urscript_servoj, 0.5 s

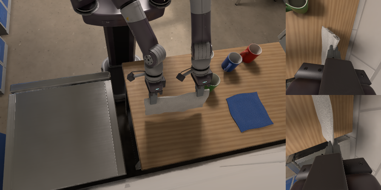R joints -27 52 -7 80 -19 35 -51, 605 37 229, 40 0 -91, 91 1 40, 6. L joints 3 49 -16 101 -22 23 103, 607 250 232, 40 17 -90, 91 -7 40, 3. Torso joints 802. Camera 875 -119 987, -37 14 -92, 20 98 7
servoj([-0.4641, 0.9126, -0.1268, 1.3889, -0.3260, 0.6149, -0.8826]) # right
rq_move(238) # right
servoj([0.0510, 0.8534, -0.2879, 1.7639, -0.3808, 0.4058, 1.8053]) # left
rq_move(248) # left
set_torso([0.802])

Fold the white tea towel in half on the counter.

servoj([-0.4642, 0.9119, -0.1266, 1.3900, -0.3277, 0.6136, -0.8810]) # right
rq_move(247) # right
servoj([0.0509, 0.8533, -0.2879, 1.7642, -0.3832, 0.4055, 1.8075]) # left
rq_move(242) # left
